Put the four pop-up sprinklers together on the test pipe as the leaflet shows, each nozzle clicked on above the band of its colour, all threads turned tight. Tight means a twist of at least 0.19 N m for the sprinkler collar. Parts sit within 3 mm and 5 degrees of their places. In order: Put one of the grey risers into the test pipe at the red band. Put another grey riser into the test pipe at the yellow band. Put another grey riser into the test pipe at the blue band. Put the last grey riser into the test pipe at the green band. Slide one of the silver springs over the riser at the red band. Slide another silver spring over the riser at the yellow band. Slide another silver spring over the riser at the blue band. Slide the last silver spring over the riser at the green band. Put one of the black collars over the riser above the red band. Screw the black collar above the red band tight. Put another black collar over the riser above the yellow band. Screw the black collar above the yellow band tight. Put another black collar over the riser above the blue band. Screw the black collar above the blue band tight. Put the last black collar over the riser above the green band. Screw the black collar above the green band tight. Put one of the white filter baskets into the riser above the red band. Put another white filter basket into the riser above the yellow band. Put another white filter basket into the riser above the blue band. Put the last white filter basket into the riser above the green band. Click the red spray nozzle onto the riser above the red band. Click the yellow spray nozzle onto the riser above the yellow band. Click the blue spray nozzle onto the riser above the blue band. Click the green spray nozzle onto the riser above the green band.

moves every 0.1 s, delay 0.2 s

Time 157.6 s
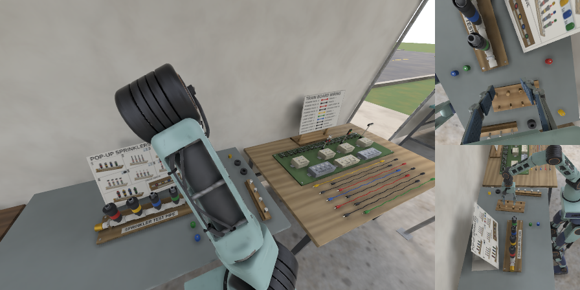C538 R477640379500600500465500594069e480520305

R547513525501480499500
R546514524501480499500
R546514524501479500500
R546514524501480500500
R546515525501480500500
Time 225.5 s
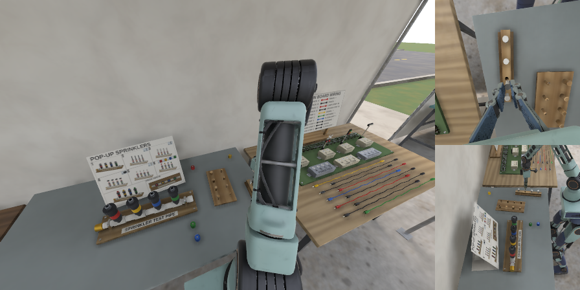C538 R553654372500600500412501453016e529515317

R454477489e481486474
R451484488499499501500e483490477
R448487488
R448488488
R448488488
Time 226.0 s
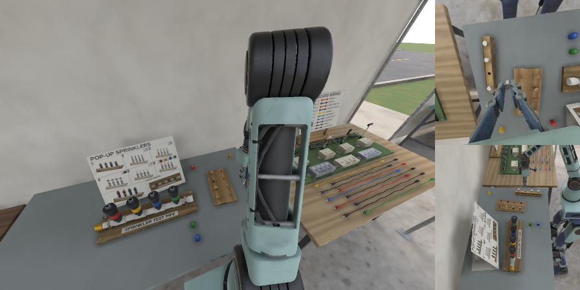C538 R530639366501600500412501453016e519507302

R448488488
R448488488
R449488488
R449488488500499501500
R448489488
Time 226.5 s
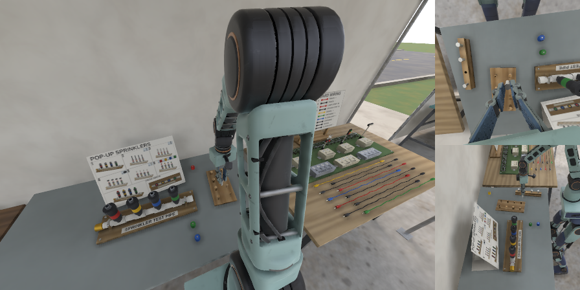C538 R501632360501600500412501453016e513505293

R448490488
R448492488
R449493488
R448494488499499501500
R447495488
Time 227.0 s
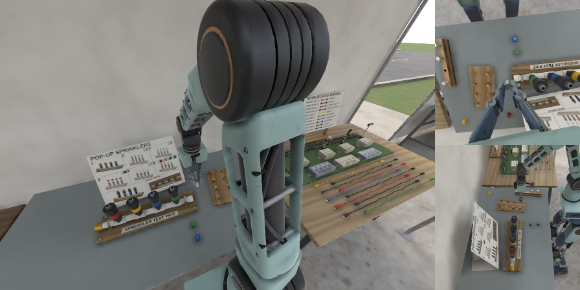C538 R472627353501600501412501452016e507505291

R447496488
R447497488
R447498488
R448499488
R448500488
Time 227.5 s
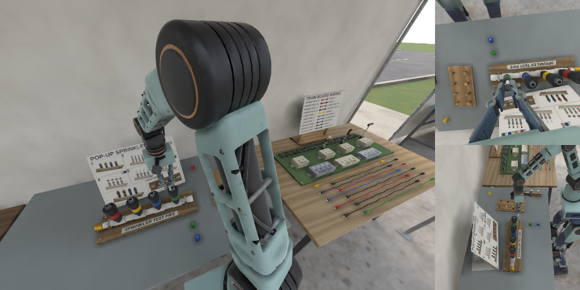C538 R443625347501600500413501451016e495509294

R448500488500499501500
R447500487
R447499488
R447499488
R447500488
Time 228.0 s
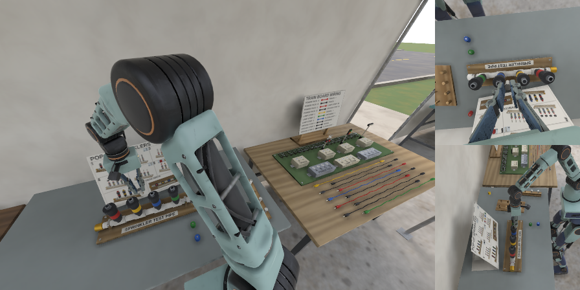C538 R414624340501600500413501451016e480517298

R450500488
R453500489500499501500
R467505493
R480510496
R491510499
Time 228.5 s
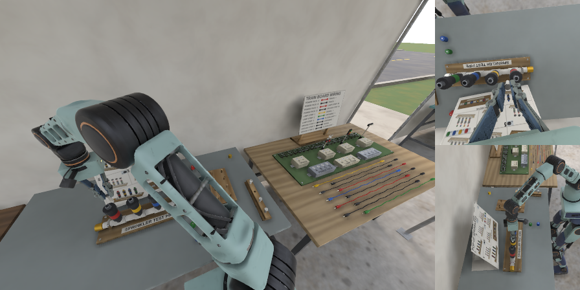C538 R387624334501600500413501450016e463531299

R498506500
hold
hold
R500500500
hold
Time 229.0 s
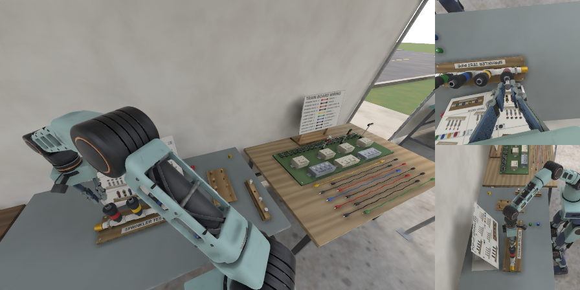C538 R384628333500600500413500450016e461533299

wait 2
R501502499
R502505499
R501506499
R501507499
R501509499
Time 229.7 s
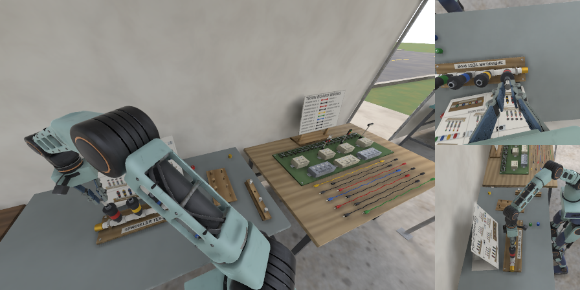C538 R384629333500600500413500450016e461533299

R500511500
R500514500
R500517500
R500515500
R500511500
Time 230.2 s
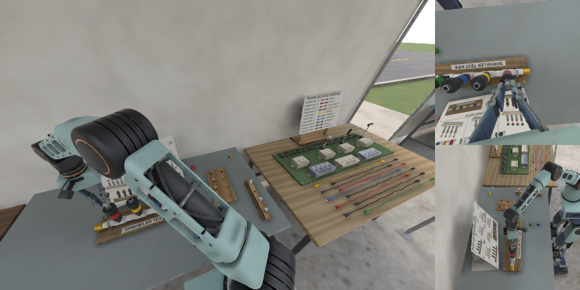C538 R384637333500600500413500450016e460535300

R500505500
hold
hold
R500500500500500500522
hold
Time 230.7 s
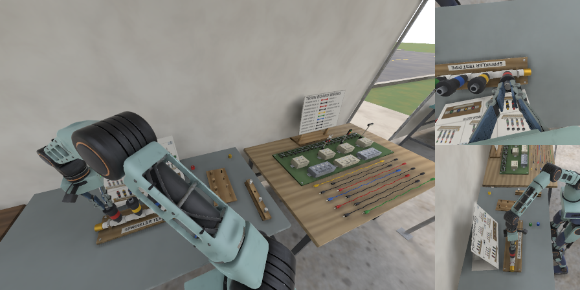C538 R384640333500600500413500450016e459536300

hold
R500500500
hold
hold
R500496500
R500490500
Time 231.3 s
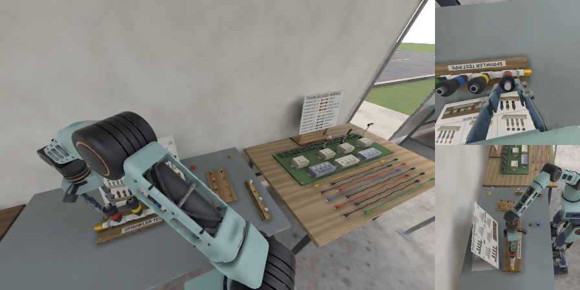C538 R384640333500600500413500450038e459535300

R506484502
R517482505
R530486510
R542495514
R548501516
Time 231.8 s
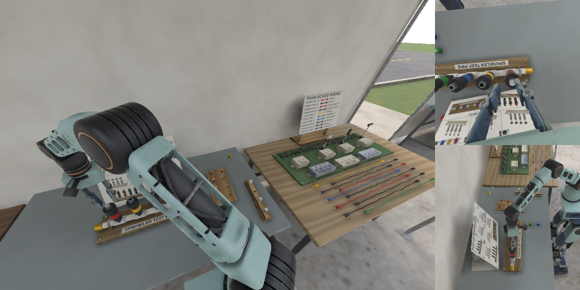C538 R391632335500600500413500450038e466529300

R550502516
R550502516
R550502517
R549501516
R549502516
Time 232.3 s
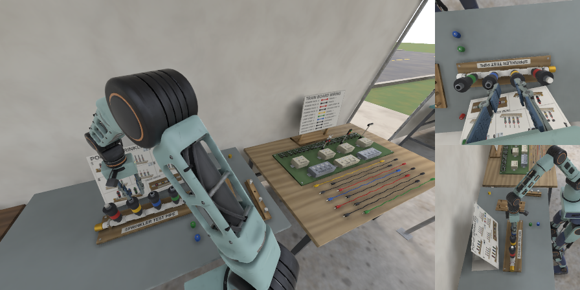C538 R419633344499600500413499450038e482517301

R549502516500499499500
R550502517
R551503517
R549504516
R550505517
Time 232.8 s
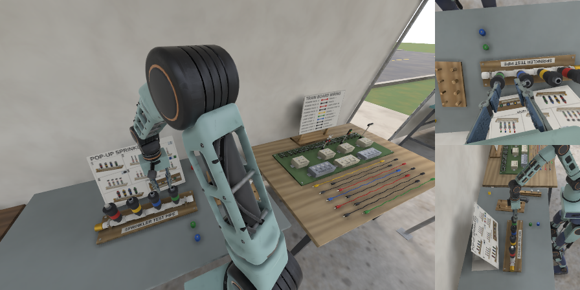C538 R446634353499600500414499449038e495511301

R549505516
R548506516
R549508516
R550509517
R549510516501499499500
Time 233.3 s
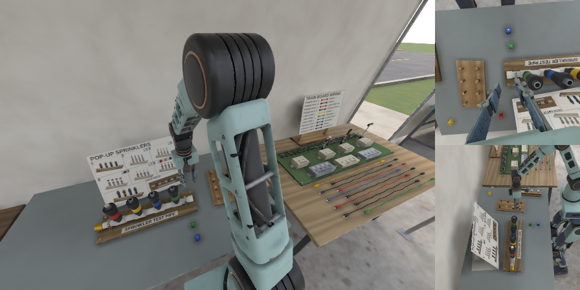C538 R474637362499600500414499449038e505509303

R549511516
R549513516
R547513516
R548513517
R548512516
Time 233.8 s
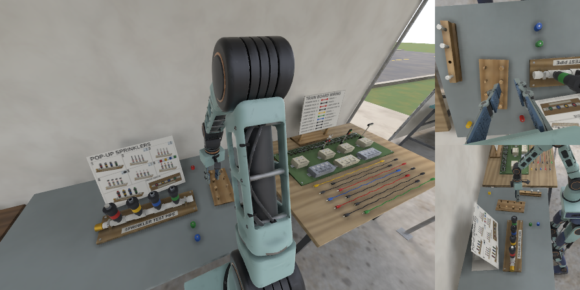C538 R501644370500600500414500448038e513511309

R548513516
R548513516
R548513516
R548513516
R548513516
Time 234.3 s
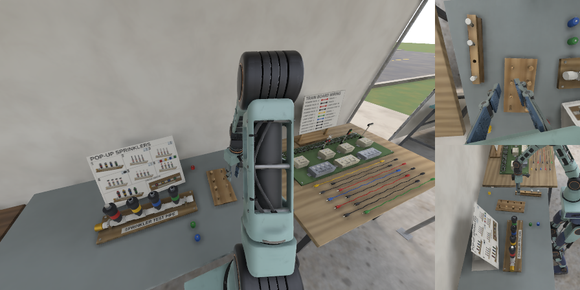C538 R528651379500600500414499448039e523516319

R546513515501499499500
R542513513e517514516
R530515510
R515518505
R504516502
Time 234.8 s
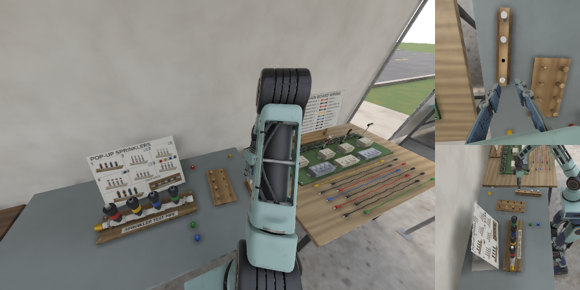C538 R550659387500600500415500447038e534524328

R501509500
R500504500
hold
hold
hold
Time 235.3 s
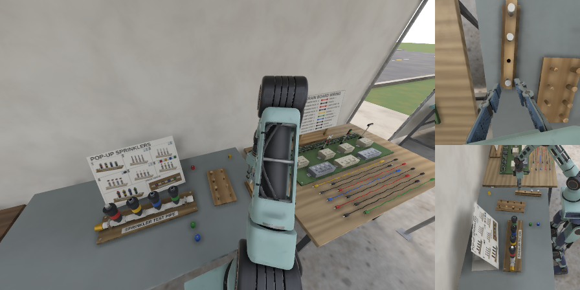C538 R552664387500600500415500447038e535527331

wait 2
R500506499
R500512499
R500513499
R500510499
R500506500
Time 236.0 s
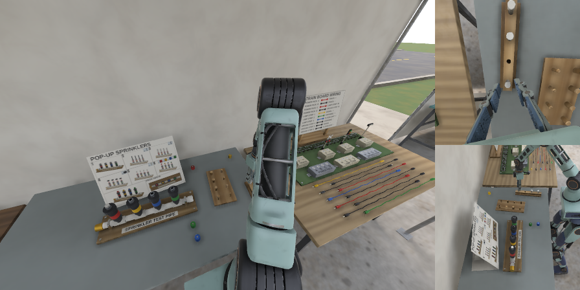C538 R552668387500600500415500447038e535529333

hold
hold
R500500499500500500474
hold
R500500500
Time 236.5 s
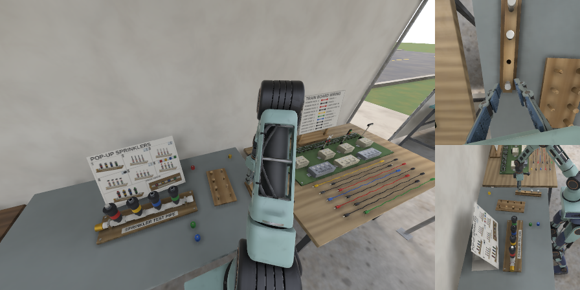C538 R552670387500600500415500447038e536530334

hold
hold
hold
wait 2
R500493500
R499484500
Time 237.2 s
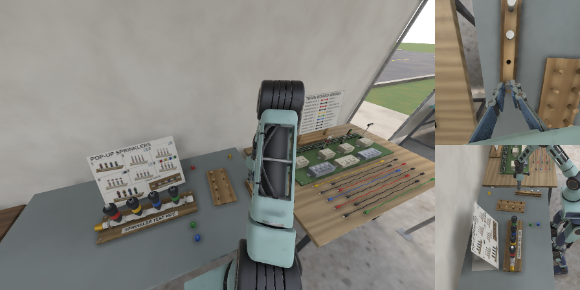C538 R552670387500600500415500447016e536530334

R498470499
R495460498
R486456495
R475460492
R464469489
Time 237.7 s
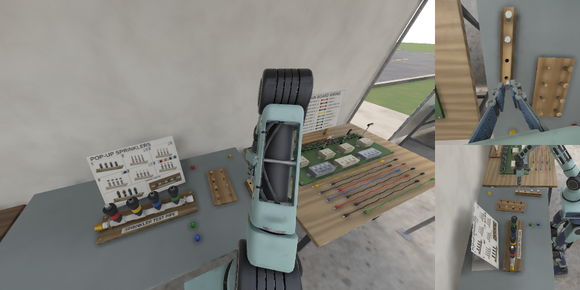C538 R548653386500600501415501447016e532520324

R456479486
R452487485499500501500
R452490485
R451491484
R450491484
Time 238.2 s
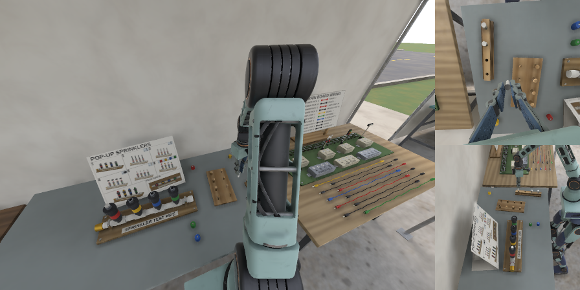C538 R525641378500600501415501448016e522512312

R450491484
R452492484
R452492484
R451491484
R451491484
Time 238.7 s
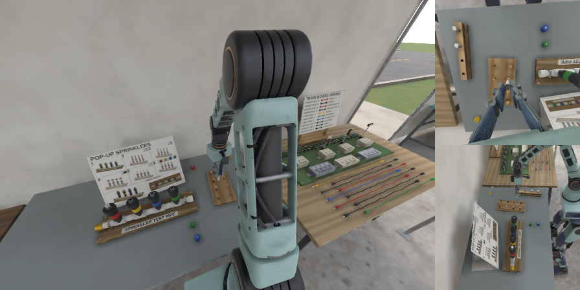C538 R498636370500600501415501448016e513508304

R450491485499500501500
R451491485
R450491484
R452492484
R452491485
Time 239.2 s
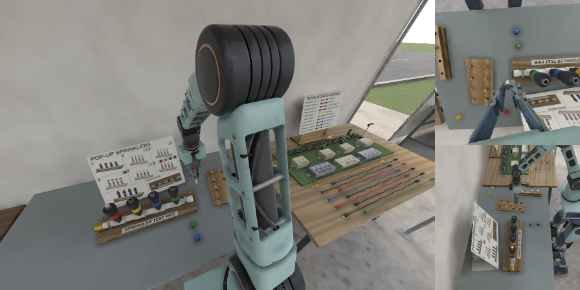C538 R470631361500600500415500448016e506508299

R451491484
R450491484
R451491484
R451491484
R452492485
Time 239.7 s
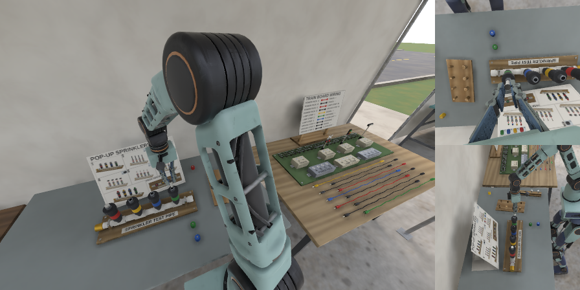C538 R446626353500600500415500448016e499509299

R451491485
R452491485
R452492484
R456500485
R463508488
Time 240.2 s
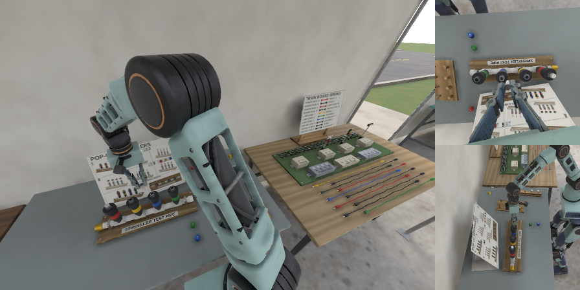C538 R416621344500600500415501448016e484516300

R476515493499500501500
R490518497
R498514500
R500507500
hold
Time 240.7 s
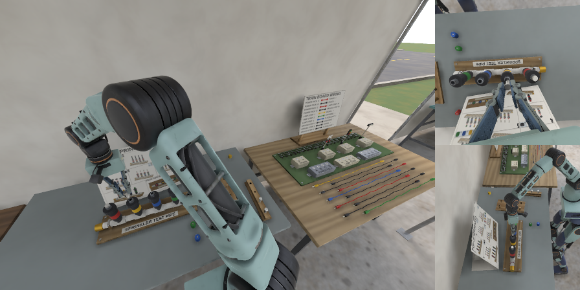C538 R405628340500600500415500448016e476522302

hold
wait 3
R501503501
R502506501
R502509501
R501511500
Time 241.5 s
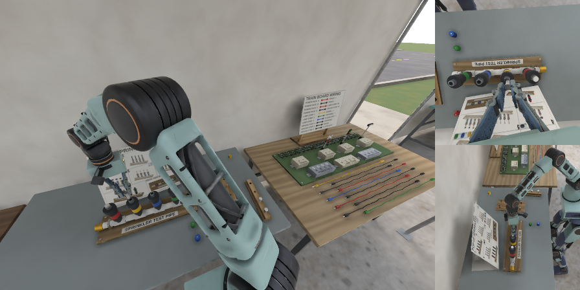C538 R405630340500600500415500448016e476522302

R500515500
R500518500
R500516500
R500512500
R500506500
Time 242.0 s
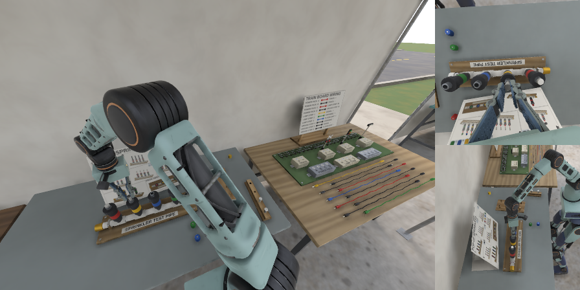C538 R406637341500600500415500448016e474524304

R500502500
hold
hold
R500500500500500500522
hold
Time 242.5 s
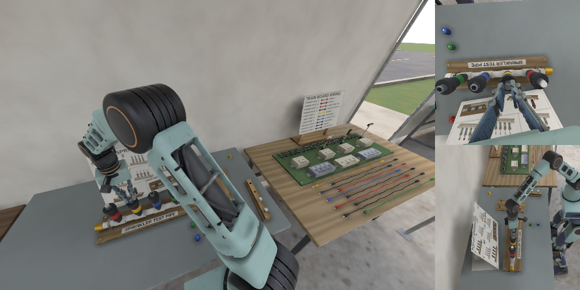C538 R406640341500600500415500448016e473525304

hold
hold
hold
hold
R500496500
R500489500
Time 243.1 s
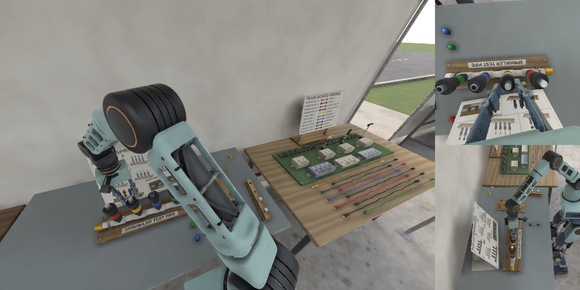C538 R406640341500600500415500448038e473525304

R507484501
R520484502
R534489504500501499500
R545497505
R551504506500501500500
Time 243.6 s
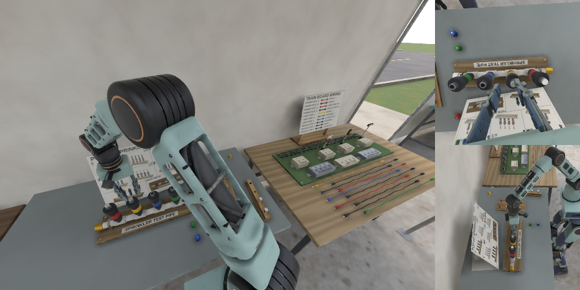C538 R414633342500600500414500448038e480519302

R554506507500502500500
R553505506
R554505506500501499500
R553505507500502499500
R553505507
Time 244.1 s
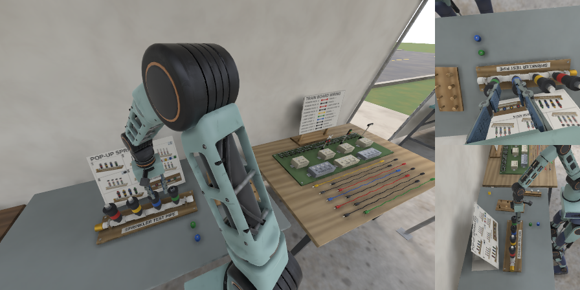C538 R443635345499600500413499450038e496510298

R554505506500501499500
R554505506500502499500
R553505506
R552505507500501499500
R554505507500502499500
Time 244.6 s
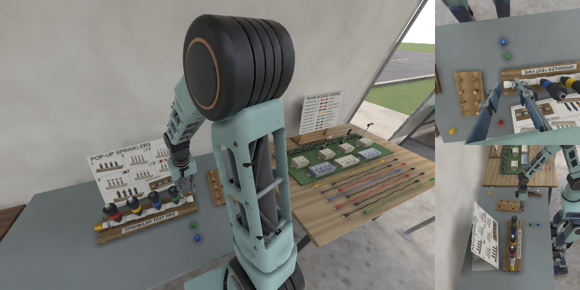C538 R473638348499600500412499453038e508506295

R553505506
R554506506500502499500
R553505507
R554505507500501499500
R553505506500502499500
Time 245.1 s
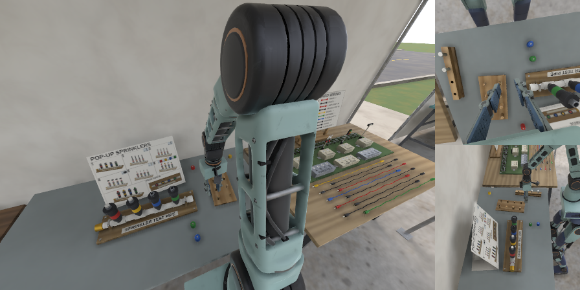C538 R503641352499600500411499455038e516505294

R553505506
R555505507
R554505507500501499500
R553505507500502499500
R552507507501502499500
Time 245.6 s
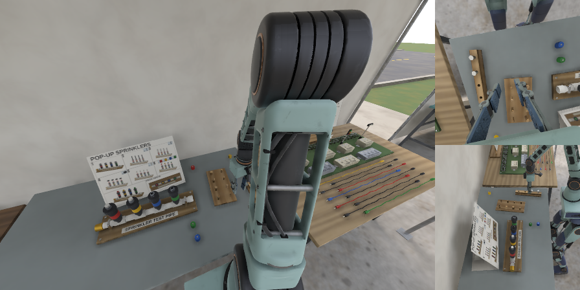C538 R533644355499600500410499457038e524506299

R550513506501502499500
R543523505
R530534504500501499500
R517536503
R507529501
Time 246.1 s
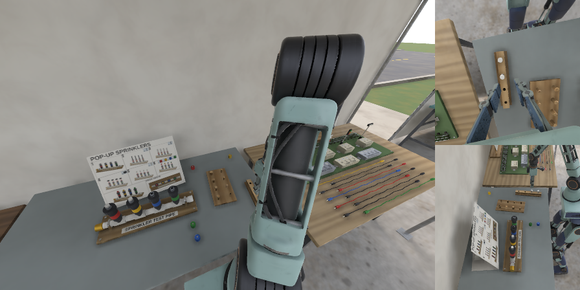C538 R557654358499600500408499460038e535512311

R501519500
R499511500
R500504500
R500501500
hold
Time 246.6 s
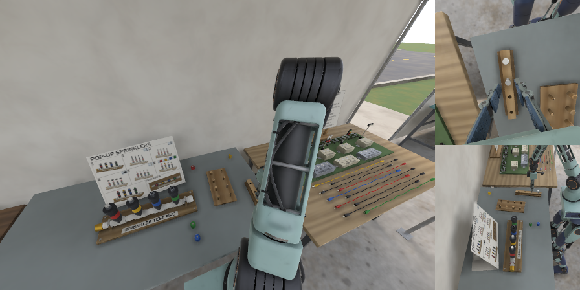C538 R559664358500600500408500460038e538517318

hold
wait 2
R499506499
R499511499
R500513500
R500511500
